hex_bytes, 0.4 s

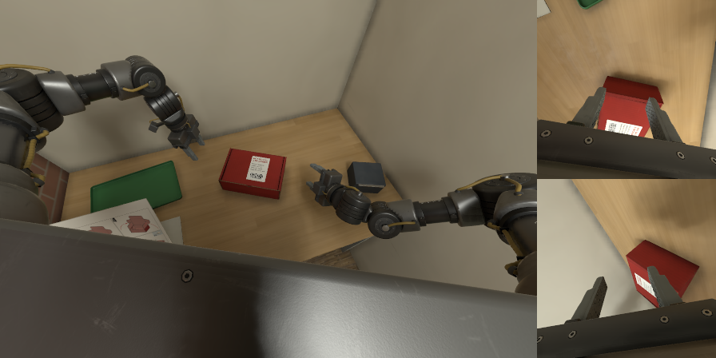R 156 620 369, -35 51 79, -12 81 -58, 60. L -259 590 459, 17 98 -3, 19 0 98, 60. Base. Head 8 60. Camera 1564, 0 87 50, 100 0 0

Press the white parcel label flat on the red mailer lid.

8008008008008008007388068037FB7FE7F37FF758800800800800800
